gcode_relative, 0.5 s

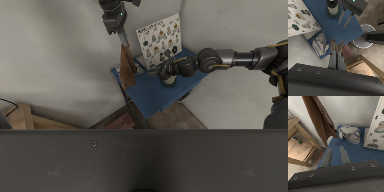R 514 -43 995, 35 75 -56, 90 -43 -1, 26. L 535 84 1168, 6 -16 -98, -98 17 -9, 3. Base. Head 0 62. Camera 115 0 1440, 47 0 -88, 0 -100 0

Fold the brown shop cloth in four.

T1 G91 G1 X0.7 Y24.8 Z-7.8 A6.6 B-3.0 C4.9 S25.6
T2 G91 G1 X-1.7 Y8.9 Z16.5 A-0.1 B0.4 C-18.4 S3.5
